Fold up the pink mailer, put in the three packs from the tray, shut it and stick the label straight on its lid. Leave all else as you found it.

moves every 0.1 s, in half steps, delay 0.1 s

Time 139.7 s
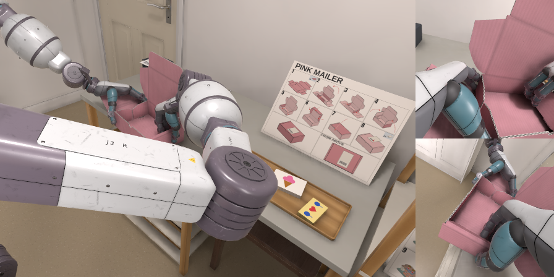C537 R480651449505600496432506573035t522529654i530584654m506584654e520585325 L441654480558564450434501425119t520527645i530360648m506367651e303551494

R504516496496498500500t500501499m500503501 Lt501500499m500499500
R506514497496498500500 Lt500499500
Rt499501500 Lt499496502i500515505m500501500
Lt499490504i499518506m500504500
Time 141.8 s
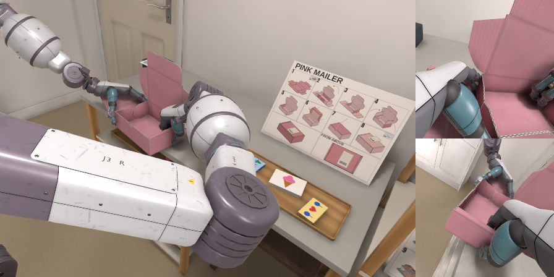C537 R483652446496600507430492571009t522546651i530575654m506575653e520589315 L442654480558564450434501425119t520525645i530359649m506369653e304551494

R504496496513500511500i500483493 Lt501501499i499511504
R504496496513500511500 Lm500496499
R502498498509500509500 Lt499501498i500510504
Rt501518494m501491496e501498494 Lt499499500i500510504m500499500
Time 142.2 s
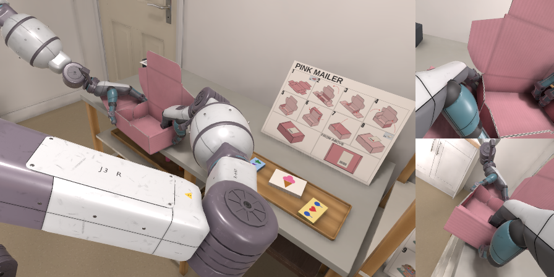C537 R484652445489598515431482570008t522547651i530575654m506576653e519592310 L442654480558564450434501425119t522527644i530360649m506367653e304551494

Lt498496501i500513505m500502500
Lt498492503i500516505m500504500
Lt497492503i500516506
Lt497494502i499515506
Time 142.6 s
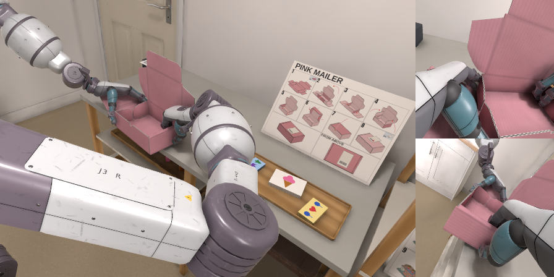C537 R484651446487598516431479570008t522547651i530575654m506575653e519592310 L442654480558564450434501425119t522526644i531360649m506367652e304551494

Lt498496501m500500501
R500502502494500495500 Lt498498500i499514505
R498504502489500489500 Lt499500499i500513505m500498500
R498504504486500484500 Lt499501499i500512505
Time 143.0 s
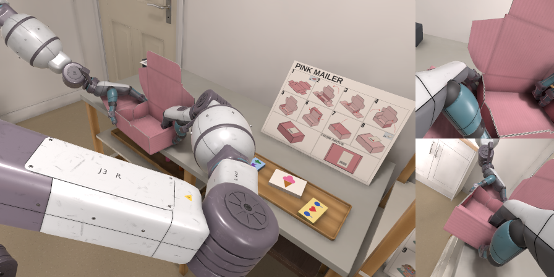C537 R484652446488598515431481570008t522547651i530574654m506575653e519592310 L442654480558564450434501425119t521525645i530359648m506368653e304551494

R498508504484500484500 Lt500502499i500511504m500498499
R498506504484500484500 Li499511504
R498508504484500484500t501520492i499482493m500489495 Lt498498500i499511504m499500500
R500504502489500489500 Lt497495502i499512505m500502501
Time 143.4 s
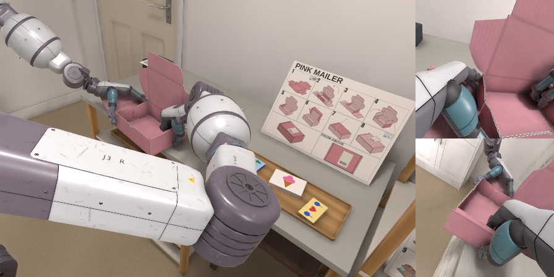C537 R484653446499600504430497571008t522546651i530573653m506574652e520588317 L442654480558564450434501425119t522528643i531360649m506367652e304551494

Lt497492503i499515505m500504501
hold
Lt497496501i499513504m500501500
Lt497498500i499511504m500499500
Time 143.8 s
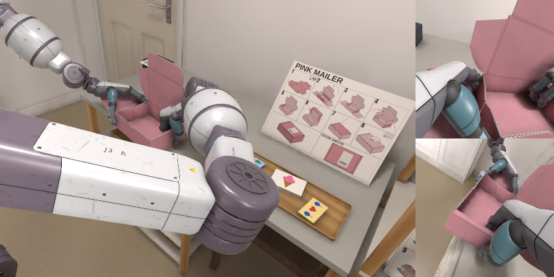C537 R484654446504600499430503571006t522545652i530572653m506573652e520587320 L442654480558564450434501425119t521526645i531360649m507369653e304551494

Lt498500499i499510504m500498500
Lt498501499i499509504m499498500
R505502507500498500500 L504502504
R511502513500496500500 L507502509498500500500t498498500i499511504m500499500
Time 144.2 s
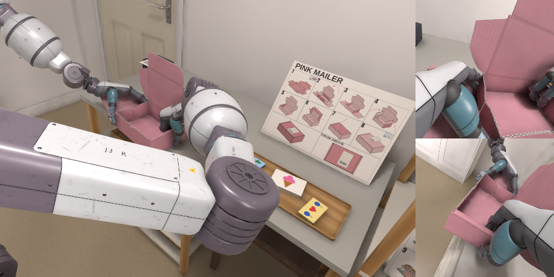C537 R484654446504600499430503571006t522545652i530572653m506573652e520587320 L442654480558564450434501425119t522527644i531360649m507368653e304551494

R516502522500496500500t501521492i499485494 L510502515498498500500
R519502526500496500500 L512502517500496502500m500501500
R523502529500494500500e496496532 L516502520500496502500t497497501
R525500531500494500500 L518502520500496502500t497497501i499511504m500502500
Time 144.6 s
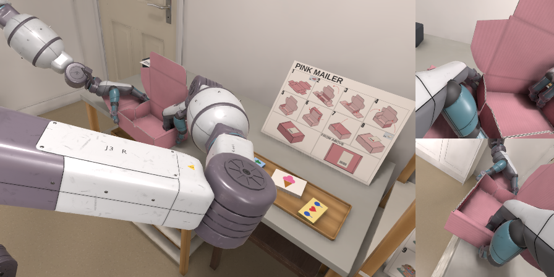C537 R486654449504600500428503569006t521545652i529572653m506572652e519588323 L444654482559564451436501424119t522527644i531360649m507367653e306550494

R525500531500494500500 L518502522500496500500
R523500531498494500500 L516502522500494500500
R523500531500494500500 L516500522
R521500530500494500500 L516500520500496500500i499511504m499500500
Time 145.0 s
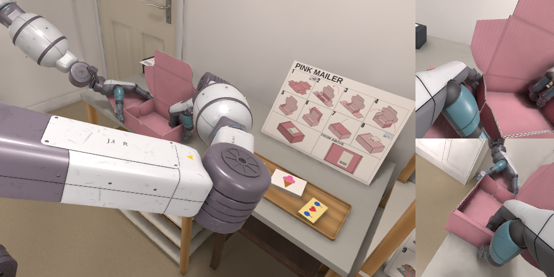C537 R491654455503600500425503566006t521546651i529572653m506572652e518587330 L447654487561564453439501421119t522526644i531360649m507368653e310549495

R519502524 L514502516500496500500t498499500
R514500520500496498500 L511500513500496500500i499510504
R509502511t501521493i500485495m501490495 L507502507
R504504504
